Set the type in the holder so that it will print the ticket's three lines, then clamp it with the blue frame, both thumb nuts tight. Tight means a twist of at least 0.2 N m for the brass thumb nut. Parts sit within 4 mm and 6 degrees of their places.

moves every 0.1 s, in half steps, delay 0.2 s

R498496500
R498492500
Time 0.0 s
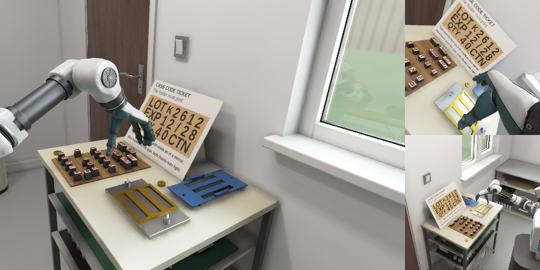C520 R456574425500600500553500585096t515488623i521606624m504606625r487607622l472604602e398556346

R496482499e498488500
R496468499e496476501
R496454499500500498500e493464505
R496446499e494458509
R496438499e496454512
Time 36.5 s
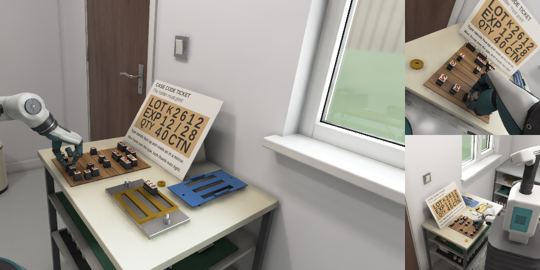C520 R403605453500600500575500566004t515533624i516561625m506544572r491540564l479539558e334547376

Rm500500497
Rm500500497r500500497
R500490502m500500497r499500497l500500498
R500474502
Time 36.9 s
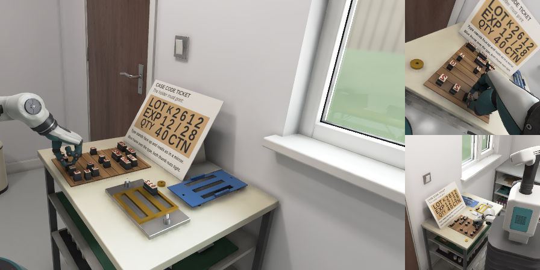C520 R403605453500600500575500566004t515534624i516561625m507544569r491540561l480539554e334547376

R513454496t502512496m500500497r499501498l500501498
R539440486
R569448475
R595470465m500501498r500501499l500501499
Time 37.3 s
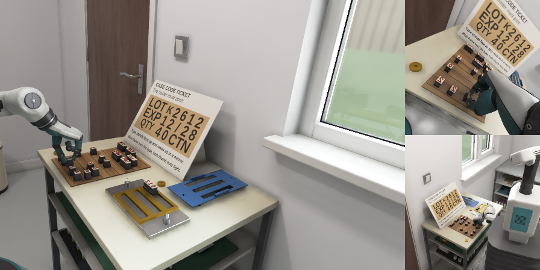C520 R404599452500600500575500566004t515534624i516561625m507544565r490540558l479540552e335547375

R608488457
R615494456
R615494456r500501499l500501499
R613494456
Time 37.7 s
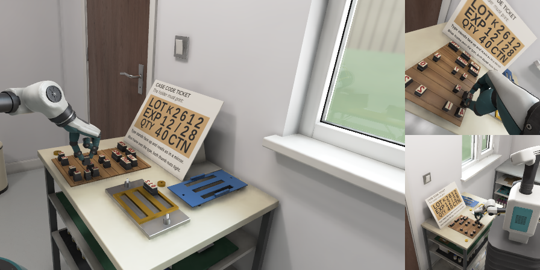C520 R422594445500600500575500566004t515534624i516561625m507545563r490541557l478541551e358537363

R613494456
R615494454r500502499
R615494454
R613496456
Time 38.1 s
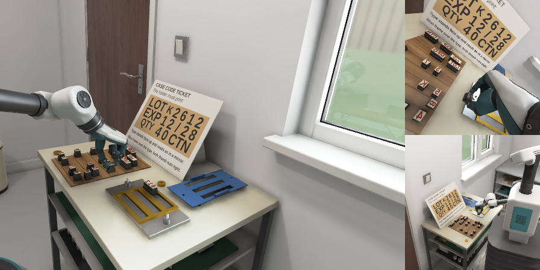C520 R444594436500600500575500566004t515534624i516561625m507545563r490542556l478542551e378523359

R611496455
R608494457
R595502463
R569518475
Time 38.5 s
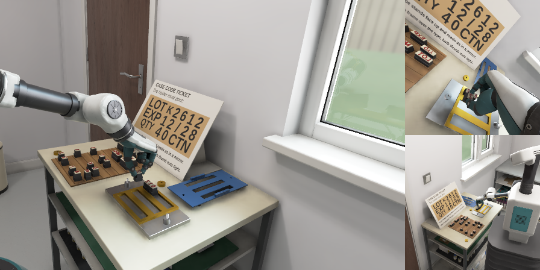C520 R467594427500600500575500566004t515534624i516561625m507545563r490543555l478542550e388518363

R538532488
R512530498
R500520502
R493508503
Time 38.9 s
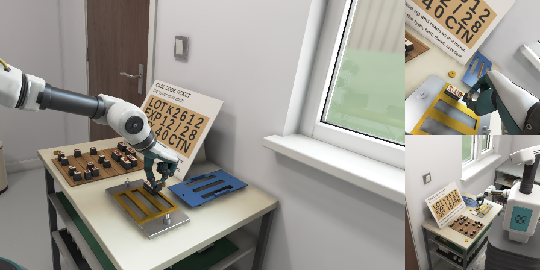C520 R479598422500600500575500566004t515534624i516561625m507545563r490543555l478542550e393521374

R496500501
hold
hold
hold
